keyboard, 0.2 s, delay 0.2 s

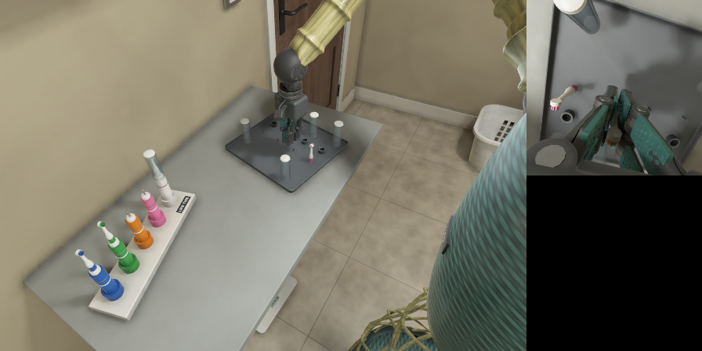R 38 651 781, 0 100 0, -69 0 72, 5. Base. Camera 724, -5 72 69, 100 7 0

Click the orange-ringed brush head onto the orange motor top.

> a34 r17 s28 e5 x5
